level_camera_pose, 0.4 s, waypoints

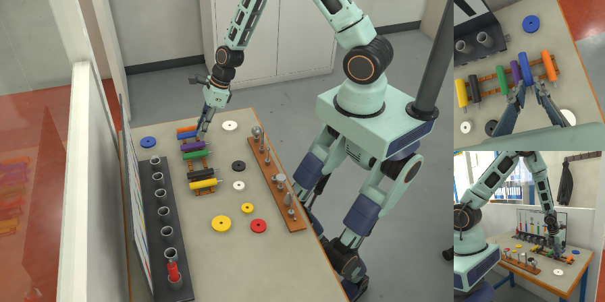R -124 885 1095, -38 92 -11, -20 3 98, 20. Base. Camera 946, -3 67 74, 100 4 0
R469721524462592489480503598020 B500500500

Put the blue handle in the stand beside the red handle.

R466711502479595476512527595000
